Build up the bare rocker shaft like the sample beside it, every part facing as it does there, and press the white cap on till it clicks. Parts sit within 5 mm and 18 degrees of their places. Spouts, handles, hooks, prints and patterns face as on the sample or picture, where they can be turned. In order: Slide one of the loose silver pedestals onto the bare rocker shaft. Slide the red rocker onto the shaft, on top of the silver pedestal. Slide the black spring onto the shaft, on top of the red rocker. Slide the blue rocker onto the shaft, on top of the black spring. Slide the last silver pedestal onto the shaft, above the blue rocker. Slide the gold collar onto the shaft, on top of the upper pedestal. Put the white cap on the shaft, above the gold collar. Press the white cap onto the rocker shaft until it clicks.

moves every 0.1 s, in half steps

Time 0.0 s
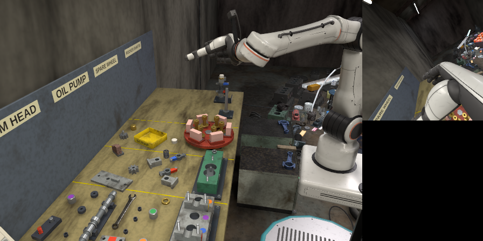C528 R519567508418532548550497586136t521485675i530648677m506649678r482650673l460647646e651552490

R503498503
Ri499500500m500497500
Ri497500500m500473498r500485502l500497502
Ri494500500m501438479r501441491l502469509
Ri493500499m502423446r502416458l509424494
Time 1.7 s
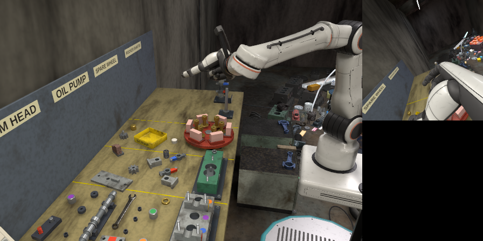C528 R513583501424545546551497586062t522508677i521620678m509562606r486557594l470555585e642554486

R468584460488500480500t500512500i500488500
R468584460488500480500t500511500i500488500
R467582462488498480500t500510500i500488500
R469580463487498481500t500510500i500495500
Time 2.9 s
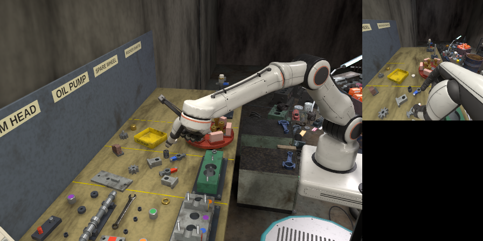C528 R492642473452583529549498587028t522532676i522601678m509562605r486557594l470555585e605576468

R472584468489496488500
R476588472492496491500
R480590478492498491500
R486584483491498492500
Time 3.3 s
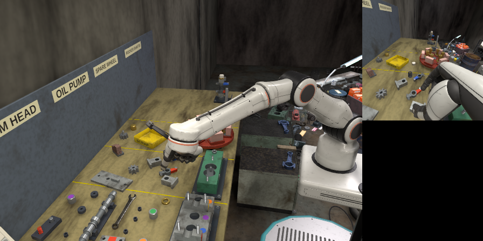C528 R487660468459588524548498588028t522532677i522601678m509562605r486557594l470555585e595588464

R489572488492496494500
R494552492495496496500
R497532497497498497500
R500514500
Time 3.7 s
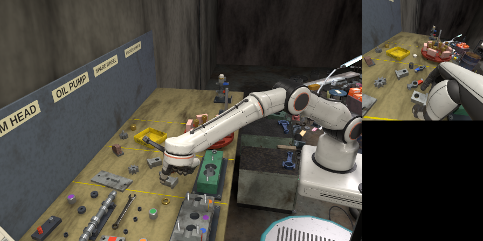C528 R485673465462590521547499588028t522532677i522601678m509562605r486557594l470555585e591595462

R502502501
hold
hold
hold
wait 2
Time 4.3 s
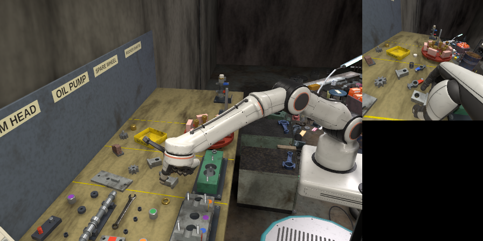C528 R485673465462590520546500589028t522532677i522601678m509562605r486557594l470555585e590595463

R504494501
hold
hold
hold
R502502507t500503500i500498500
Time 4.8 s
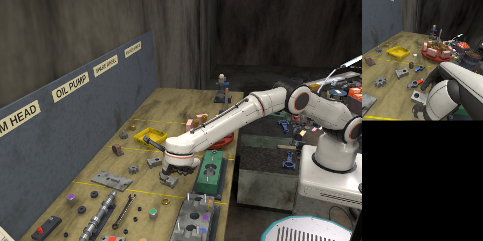C528 R485673465462590520546500589028t522532677i522601678m509562605r486557594l470555585e591594463

R503508515t500504500i500497500r500500499l500500499
R502520523t500515497i501487497m500500497r500500497l501500497
R503528524t500501500i500498500m500501500r500501500l501500500
R503534521t501509498i501492498m500500499r500500499l501500499
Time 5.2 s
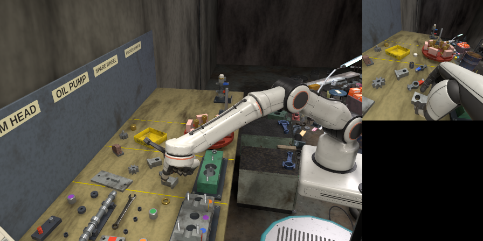C528 R485677469462590520546500589016t522541675i522594676m509561604r486557592l470555583e590594464

R502534513498500499500t500493502i499505502m500500502r500500502l500500502
R503528505i499503501l500500501
R503518503500500500500t499493501
R503506503
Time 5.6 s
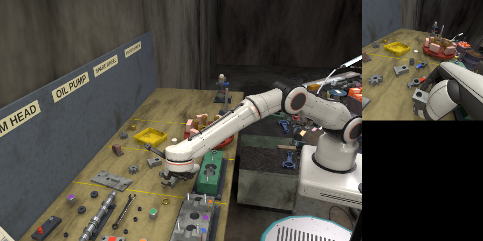C528 R485684471462591520546500589022t522536677i522598678m509561605r486557594l470555585e589595465

hold
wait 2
Rt499501500i499498500
Rt500507500i500492500
Rt500504499i500496499
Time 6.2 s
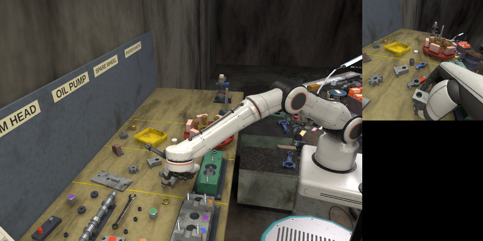C528 R485684471462590520546500589021t522537676i521597678m509561605r486557594l470555585e589595465

Rt501514497i502485496m500500497r500501496l500501497
Rt501523494i503477493m500499495r500500496l501500496
Rt501526493i503476493r500500496l501501496
Ri503478493m500500495r500500496l501501496
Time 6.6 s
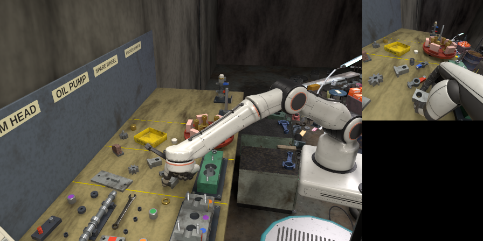C528 R485684471462590520546500589012t522542676i522589677m509561601r486557590l470556581e589595465

Rm500500495r500500496
Rr500501496l501501497
Rm500500496r500501496l500501497
Rm500500496r500501496l500501497
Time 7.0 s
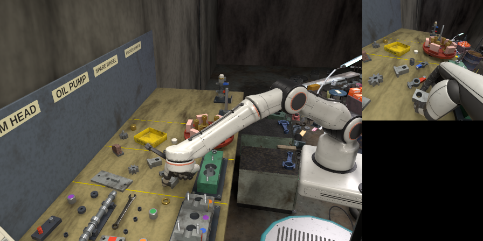C528 R485684471462590520546500589012t522542676i522589677m509561595r486558585l470558576e589595465

hold
R503490503m500501496r499501496l500501497
R503476503
R503450505500498500500t502522494i503480494m500501497r499501497l500501497
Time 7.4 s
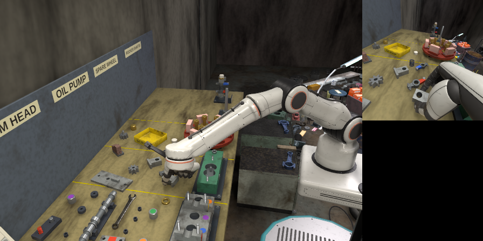C528 R485682471463591520546500589012t521543676i522589677m509562591r486559581l469559573e590595465

R505430512500494500500t501514496i502487496m500502498r500502498l500501498
R509416529500486500500t501511497i501491497m500502498
R514412546500480500500t501514496i502487496r500502499
R518412562500474500500t502516496i503484496
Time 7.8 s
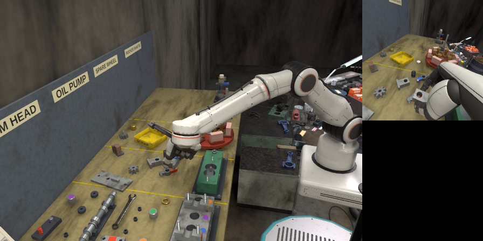C528 R487663478460591515535500594013t521543676i522591677m509564588r486561579l469560572e597582470

R520416575500468500500t502519495i503481495
R521422586502468501500t502522493i503479493l501499501
R523428588502470501500t503524493i504476492m500500501
R524436592500468500500
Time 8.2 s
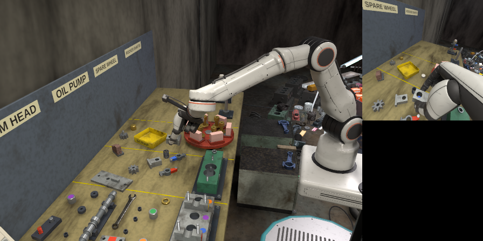C528 R490649493458590506514500599013t522543676i522590677m509564588r486561579l469559572e614565482

R526440596500468500500t503524492
R528444600502470501500
R529448598502470501500
R531454602502468501500
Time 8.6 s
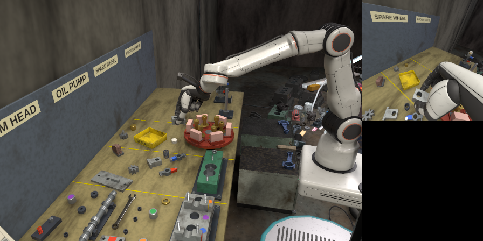C528 R496637516458590493486501599012t522544676i523590677m509564589r486561579l469559572e632556492

R534456605502468501500
R537462605500470500500
R537466602500470500500
R536474596502472501500
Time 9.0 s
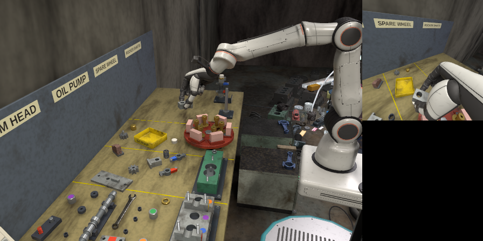C528 R504630538461590483462501593012t522544676i523590677m509564589r486561579l469559572e644553497

R535478588502474501500
R535482582502476501500
R533484578502478501500
R534488574502478501500
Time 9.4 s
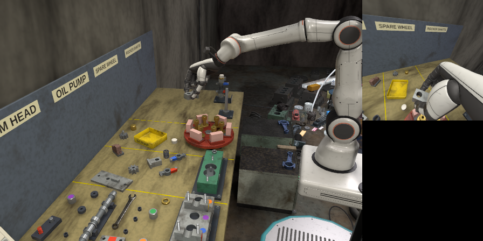C528 R511626555464590476446501584012t522544676i523590677m509564589r486561579l469559572e648553500

R536492572500478500500
R539494575500478500500
R539496578502476501500
R542498580502474501500
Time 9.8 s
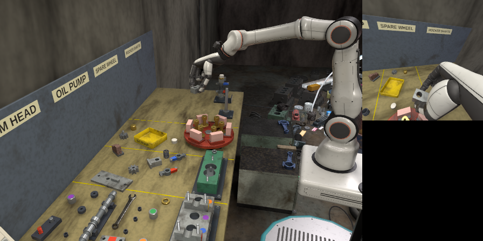C528 R520625571469590470431501573012t522544676i523590677m509564589r486561579l469559572e646553504

R548500585501472498500
R553504589500470500500
R556508592500468500500
R560514596500468500500t504523493
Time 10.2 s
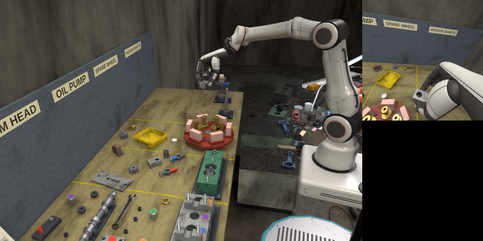C528 R531627591477590463416501555012t522544676i523590677m509564589r486561579l469559572e641557517

R561516592500468500500
R562520587500468500500
R564522586500468500500
R560522577500470500500
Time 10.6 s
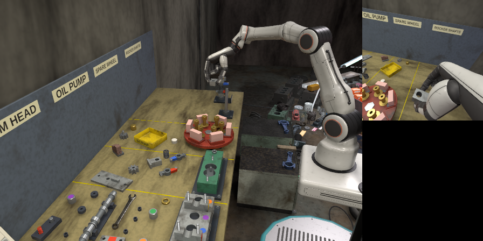C528 R545631610486590459406500533013t523543676i523590677m509564589r486561579l469559572e637566536

R552522565500474500500
R536516544500482497500
R525510526500488497500
R511502509500494500500
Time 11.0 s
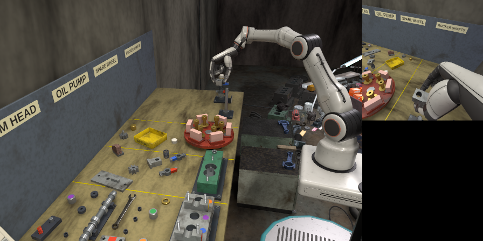C528 R553635619491590457402501522013t523543676i523590677m509564589r486561579l469559572e635575549

hold
hold
hold
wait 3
R501496498500498500500
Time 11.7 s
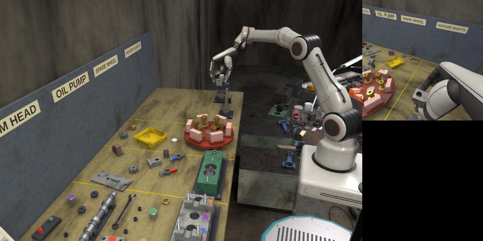C528 R553635619491590457402501521013t523543676i523590677m509564589r486561579l469559572e635576550

R504496498
R510500501
R520502501
R531506503503500500500
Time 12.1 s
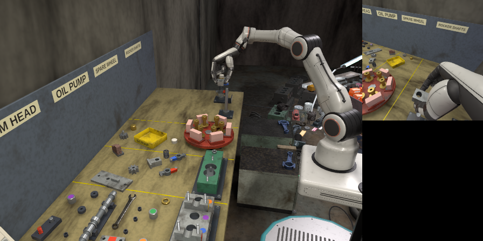C528 R556636620492590457402501520013t523543676i523590677m509564589r486561579l469559572e635576550

R542510507
R542512507
R535512506501500498500
R520512501
